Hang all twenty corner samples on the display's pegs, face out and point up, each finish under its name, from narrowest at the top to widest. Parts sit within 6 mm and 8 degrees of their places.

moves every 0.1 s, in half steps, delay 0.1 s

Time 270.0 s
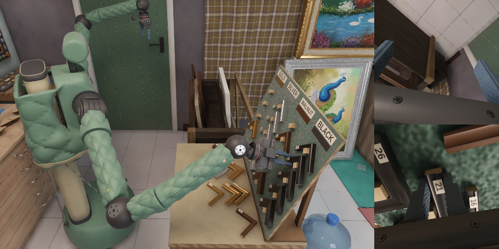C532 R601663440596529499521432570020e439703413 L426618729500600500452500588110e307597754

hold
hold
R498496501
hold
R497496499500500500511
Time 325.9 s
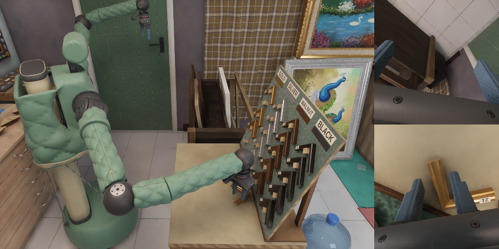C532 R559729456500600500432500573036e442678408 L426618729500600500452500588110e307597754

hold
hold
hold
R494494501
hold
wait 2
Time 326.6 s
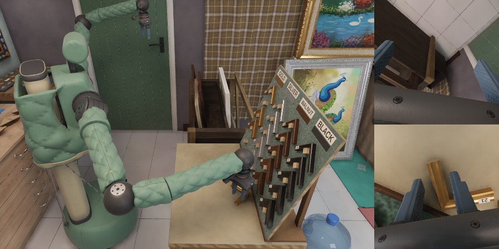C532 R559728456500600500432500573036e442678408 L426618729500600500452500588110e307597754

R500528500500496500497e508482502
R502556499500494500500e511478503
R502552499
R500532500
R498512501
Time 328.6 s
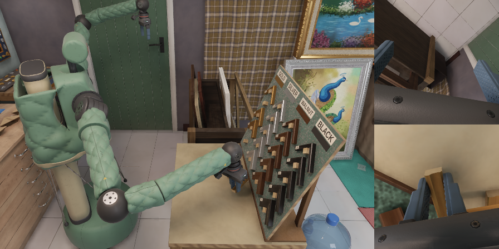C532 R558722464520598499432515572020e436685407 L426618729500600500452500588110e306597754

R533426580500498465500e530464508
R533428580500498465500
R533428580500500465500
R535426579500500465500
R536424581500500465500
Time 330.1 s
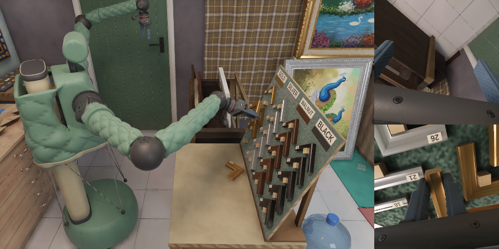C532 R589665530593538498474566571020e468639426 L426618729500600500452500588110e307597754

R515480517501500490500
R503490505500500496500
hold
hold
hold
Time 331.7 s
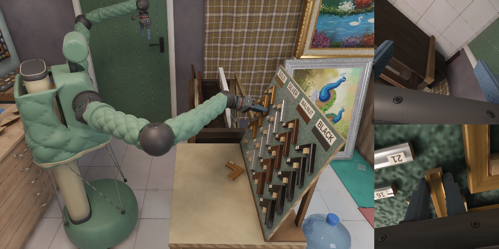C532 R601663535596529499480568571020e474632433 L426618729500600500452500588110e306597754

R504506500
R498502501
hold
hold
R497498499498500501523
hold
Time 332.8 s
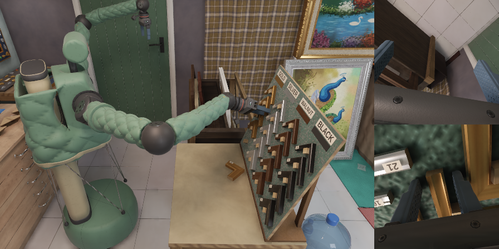C532 R602665535595530499480568571043e475632434 L426618729500600500452500588110e306597754

R439506487500500521500e484516481
R437532474500500532500
R445556465502500538500
R458568460500500539500
R461576458500500539500
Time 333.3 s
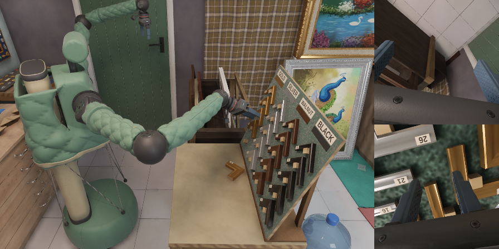C532 R588670530587550499465561571043e468637427 L426618729500600500452500588110e306597754

R462570459501500537500
R463570457499502538500
R461570458500500539500
R461570458500500539500
R460570459500500539500e498516497
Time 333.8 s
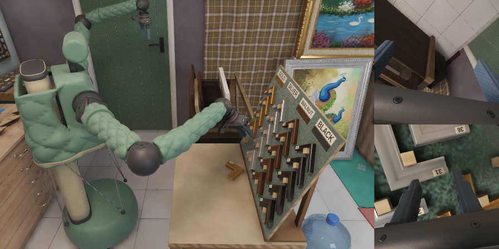C532 R577694517560580500444542571043e462646420 L426618729500600500452500588110e306597754

R460568459501500537500e499516498
R460566459501500537500e499512498
R459566457499500538500
R456566456500500539500
R458564460500500539500
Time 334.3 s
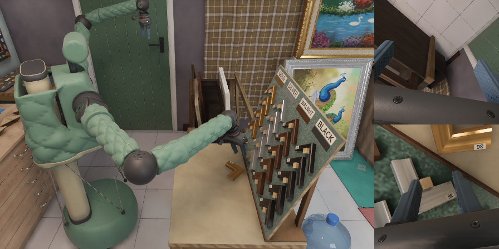C532 R568712507531595500433522571043e460652418 L426618729500600500452500588110e307597754

R459562461501500537500
R468550472500500528500
R478536483498500520500
R488514491499500510500
hold
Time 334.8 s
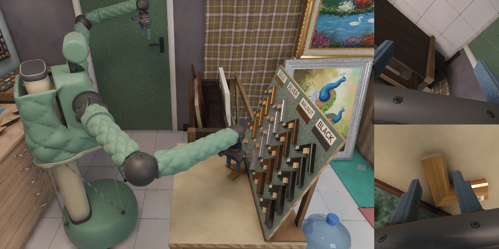C532 R559728498501600500430501571043e461652419 L426618729500600500452500588110e306597754

R497496499
hold
hold
hold
R499528498500500500505
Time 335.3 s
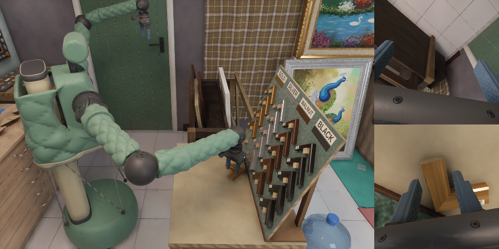C532 R558728498501600500430500571043e461652419 L426618729500600500452500588110e306597754

R501556495
R501554495
R499530498500502500500
R496512500
Re508494507
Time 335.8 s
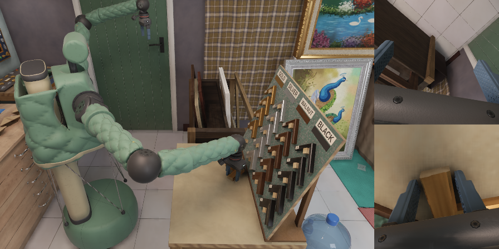C532 R559740497500600500430500572048e463651420 L426618729500600500452500588110e306597754

hold
hold
R498496501500498500460
R498496501500498500460
R498496501500500500460
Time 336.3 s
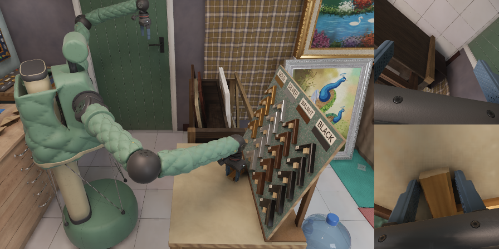C532 R559740497500600500430500571047e463652420 L426618729500600500452500588110e306597754

R498494501500500500460
R497494499500500500490
R497496499500500500490
R496492500499500498490
R489474502500500496500
R481456504501500490500
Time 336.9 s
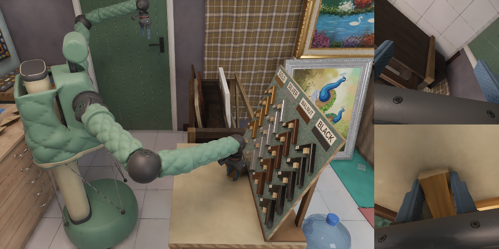C532 R559739497500600500430500571035e463652420 L426618729500600500452500588110e306597754

R480448509501500478500
R483450519500500468500
R495462531499500463500
R508472542499500463500
R515478549500500461500
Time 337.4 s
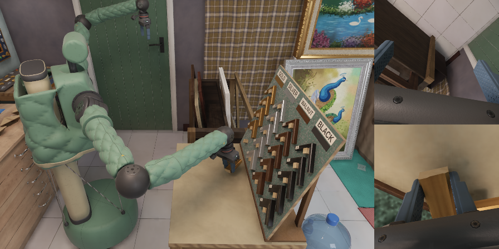C532 R556728501522597500432516571035e453663413 L426618728500600500452500588110e306597754

R518480552500500461500
R519482549500500461500
R518482547501500462500
R521482548500500461500
R523480547500500461500
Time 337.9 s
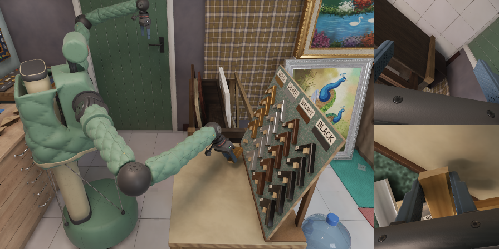C532 R561724514555583499442539572035e455660415 L426618729500600500452500588110e307597754

R521480548498498462500e539458528
R523480547498498462500e547460537
R523480547500500461500
R525480548500500461500e559446554
R525482543501500462500e563442561
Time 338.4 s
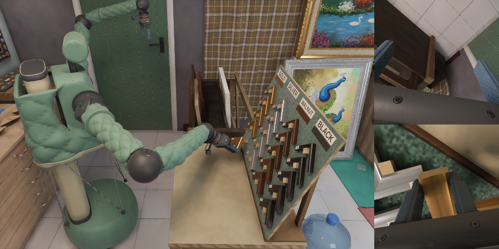C532 R569719528584555499462559571035e468648425 L426618729500600500452500588110e307597754

R529478541501500462500e565440568
R524484530501500469500e558444568
R519494517499500478500e543470549
R508492507e524488530
R500494500
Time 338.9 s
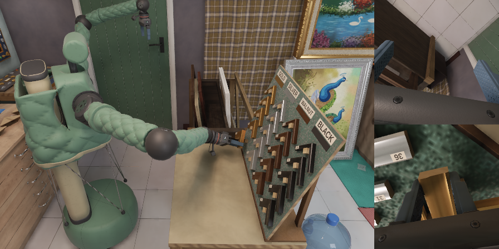C532 R576717536595531499479567571035e478639436 L426618729500600500452500588110e307597754

hold
hold
R519502501
R538508501502500499500e532470544
R538508501e535458552
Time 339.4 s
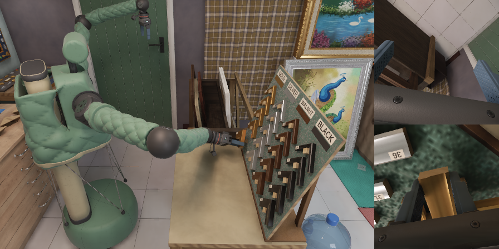C532 R579718537595530499480567571035e481636440 L426618729500600500452500588110e306597754

R530506499
R515506498
R503506498
R499504498
hold
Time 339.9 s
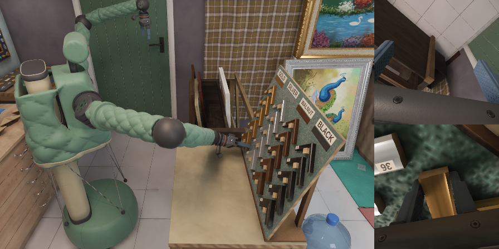C532 R585721536596529499480567571035e484633444 L426618729500600500452500588110e306597754

hold
R498496501498500501515
hold
R497496499500500500500
hold
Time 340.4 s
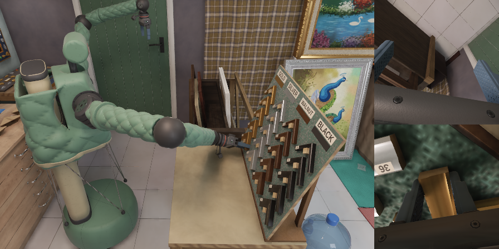C532 R585721537595530499480567571035e484633444 L426618729500600500452500588110e306597754

hold
hold
R496494500
R479490500
R461486500
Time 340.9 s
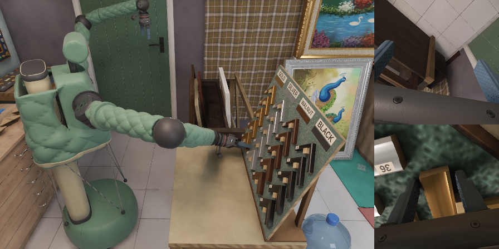C532 R583720536595530499480567571050e483633443 L426618729500600500452500588110e306597754

R446480499
R442476499
R461484500
R487494501
hold
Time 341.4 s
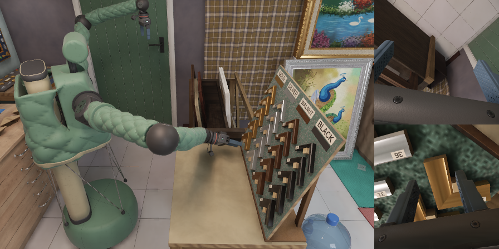C532 R573717537595530499480567571050e479635437 L426618729500600500452500588110e306597754

hold
R481486499500500500540
R458472499500500500540
R434460499500500500540
R418450499500500500530
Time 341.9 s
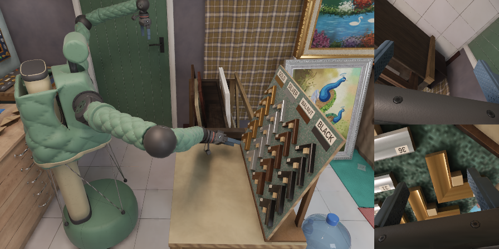C532 R567714537595530499480567571089e476636434 L426618729500600500452500588110e306597754

R412446500
R415450501
R433460500
R453472499
R477484500
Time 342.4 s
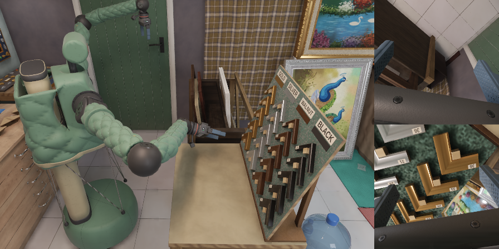C532 R546702537595530499479567571110e464645422 L426618729500600500452500588110e307597754

R491492501
hold
hold
hold
hold
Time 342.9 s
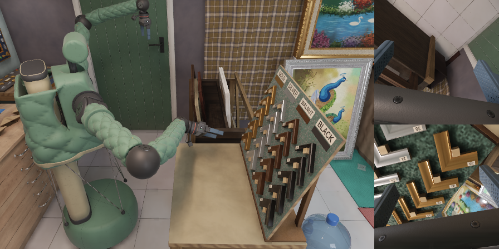C532 R544701537595530499479567571110e463647421 L426618729500600500452500588110e307597754

hold
hold
hold
hold
hold
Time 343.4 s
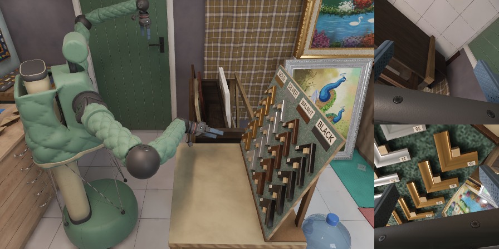C532 R544701537595530499479567571110e463647421 L426618729500600500452500588110e307597754

done
